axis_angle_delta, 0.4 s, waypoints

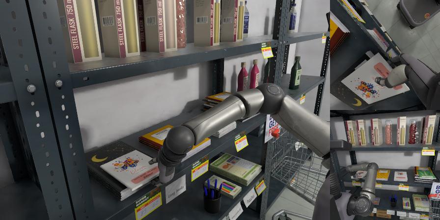R 542 102 52, 94 -3 -33, -33 1 -94, 27, tips 12 20 105, 18 60 106, 4 59 105, -10 60 102. Base. Camera 57 502 459, 68 -65 -32, -70 -71 -5

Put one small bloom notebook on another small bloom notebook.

position: -0.8 0.1 1.9; rotation: 0.00 -1.00 0.03 18.8; gripper: 1.8; thumb: 0.0 0.5 0.0; index: 0.0 -0.6 0.0; middle: -0.1 0.0 0.0; ring: 0.0 -0.4 0.0
base: 0.0 0.0 0.0
